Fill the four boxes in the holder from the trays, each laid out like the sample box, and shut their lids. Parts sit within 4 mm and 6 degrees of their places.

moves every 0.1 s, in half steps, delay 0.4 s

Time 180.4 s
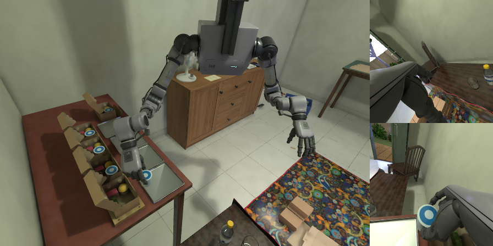C537 R462662372529596499511496401033t515512624i523576625m505545566r488541559l473539553e462634475 L644658419500598482497518598096t515512623i526395624m505394625r484394622l460398603e653641528

R487508490
R496504495
hold
hold
hold
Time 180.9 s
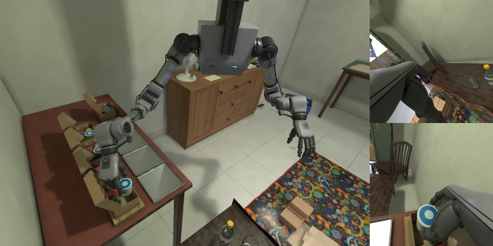C537 R447665364529595495499496400033t515513624i523576625m505545566r488541559l473539553e458626467 L644658419501598482497518598096t515512623i526395624m505394625r484394622l460398603e653641528

R500520500501500502500
R499542498
R500560500
R500562500
R500554500
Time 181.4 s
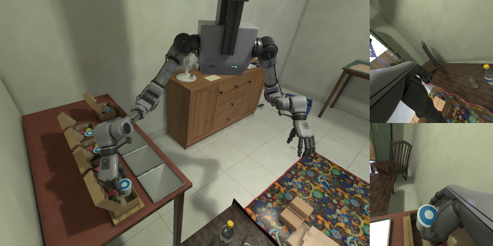C537 R446665363529596495499495400033t515513624i523576625m505545566r488541559l473539553e459626466 L644658419501598482497518598096t515512623i526395624m505394625r484394622l460398603e653641528

R500540500
R498528501t500506499
R500518500t500505500i500496500
Rt500502500i500499500
Rt501500500i500500499
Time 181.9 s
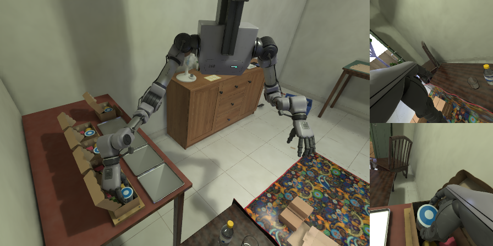C537 R446680363529596496499496400033t515512624i523576625m505545566r488541559l473539553e462627464 L645658419501598482497518598096t515512623i526395624m505394625r484394622l460398603e652641528

Rt501499500i500501500
Rt500499500
Rt500499500i500501500
Rt500497500i500502500
Rt500497500i500503500
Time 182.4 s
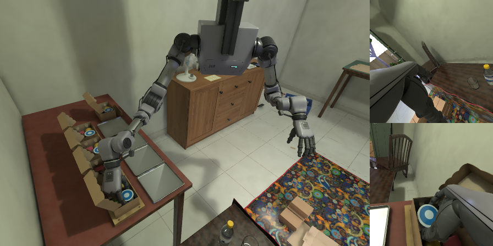C537 R446683363528596496499496400034t515512624i523577625m505545566r488541559l473539553e463627463 L645658419501598482497518598096t515512623i526395624m505394625r484394622l460398603e652641528

Ri500504500m500500502r500499502l500500502
Rt500501500m500499505r500499504l500499504
Rt500501500m500499505r500499504
Ri500502500r500500503
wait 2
R499478498i500502500
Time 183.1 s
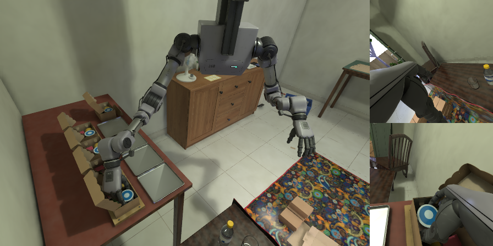C537 R446683363528596496499496400039t515509624i524582625m505544570r489540561l473538556e463627463 L644658419501598482497518598096t515512623i526395624m505394625r484394622l460398603e653641528

R498454501
R494434512500498503500
R488426530498494507500m500500501r500500501l500500501
R482416551496488511500i500499500m500500502r500500502l500500502
R477406570495484517500t500498500i500502500m500500502
R473402575495482519500t500494500i501505500
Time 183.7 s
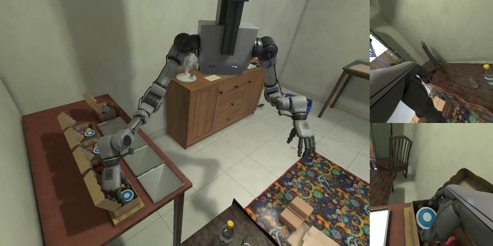C537 R446678363528596496499496400039t515509624i524583626m505544571r489540564l473538557e462627464 L645658419500598482497518598096t515512623i526395624m505394625r484394622l460398603e653641528

R469402574495482519500t500493500i501507500m500500501l500500501
R456414551495480519500
R438430522495478522500r500500501
R417452480495478522500
R403478447495480522500
